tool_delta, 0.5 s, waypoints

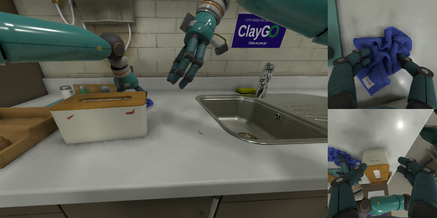R 29 46 302, -47 87 -14, 17 -7 -98, 70, tips 0 -44 146, 12 43 147, -12 43 147. L -133 175 481, 7 88 47, 99 0 -14, 60, tips 0 42 146, 12 -34 146, -12 -35 146. Base. Head -7 24. Camera 1072, 0 41 91, 100 0 0

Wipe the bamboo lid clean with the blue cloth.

R500500500500500500501t500500500i500500500m500500500 L501499498500500500483t500491500i500509500m500509500
